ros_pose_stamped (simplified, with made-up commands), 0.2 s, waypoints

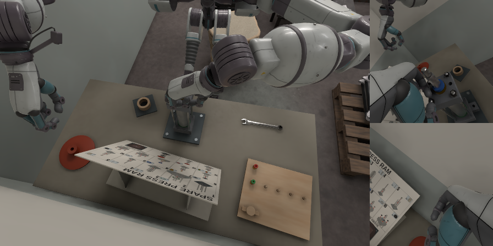R 799 -353 304, 0 0 -100, 100 8 0, 4, tips 24 41 134, 27 76 136, 9 55 92. L 677 6 239, 0 0 -100, -12 99 0, 4, tips 24 -41 133, 26 -76 135, 9 -54 92. Base. Camera 999 88 789, -42 -13 -90, -16 98 -6
right_pose: {position: {x: 0.7993, y: -0.3533, z: 0.3042}, orientation: {x: 0.679, y: 0.734, z: 0.000, w: 0.003}}
right_gripper: {position: 0.0044}
right_thumb: {thumb_x: 0.0236, thumb_y: 0.0407, thumb_z: 0.1337}
right_index: {index_x: 0.0268, index_y: 0.0764, index_z: 0.1356}
right_middle: {middle_x: 0.0089, middle_y: 0.0546, middle_z: 0.0924}
left_pose: {position: {x: 0.6774, y: 0.0058, z: 0.2393}, orientation: {x: -0.061, y: 0.998, z: 0.002, w: 0.001}}
left_gripper: {position: 0.0041}
left_thumb: {thumb_x: 0.0240, thumb_y: -0.0409, thumb_z: 0.1332}
left_index: {index_x: 0.0264, index_y: -0.0763, index_z: 0.1351}
left_middle: {middle_x: 0.0087, middle_y: -0.0544, middle_z: 0.0923}
base: {forward: 0.0000, left: 0.0000, turn_left: 0.000}

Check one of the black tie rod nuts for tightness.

right_pose: {position: {x: 0.7996, y: -0.3532, z: 0.3041}, orientation: {x: 0.674, y: 0.739, z: 0.001, w: 0.001}}
right_gripper: {position: 0.0052}
right_thumb: {thumb_x: 0.0231, thumb_y: 0.0402, thumb_z: 0.1334}
right_index: {index_x: 0.0268, index_y: 0.0762, index_z: 0.1356}
right_middle: {middle_x: 0.0089, middle_y: 0.0547, middle_z: 0.0912}
left_pose: {position: {x: 0.6774, y: 0.0059, z: 0.2512}, orientation: {x: -0.063, y: 0.998, z: -0.001, w: 0.000}}
left_gripper: {position: 0.0050}
left_thumb: {thumb_x: 0.0247, thumb_y: -0.0404, thumb_z: 0.1329}
left_index: {index_x: 0.0259, index_y: -0.0756, index_z: 0.1359}
left_middle: {middle_x: 0.0087, middle_y: -0.0547, middle_z: 0.0919}
base: {forward: -0.0001, left: 0.0001, turn_left: 0.001}
